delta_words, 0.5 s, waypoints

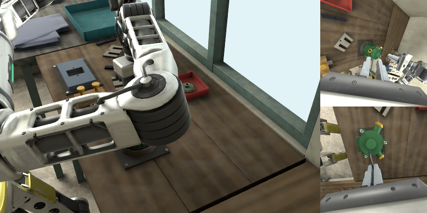R -58 475 654, 0 100 0, 83 0 56, 4. L -92 409 904, 24 71 -67, 24 -71 -66, 18. Base. Camera 679, -2 60 80, 100 3 0

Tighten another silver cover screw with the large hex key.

R right 3 down 16 near 7 ccw 13 close 4 L right 0 B500500500
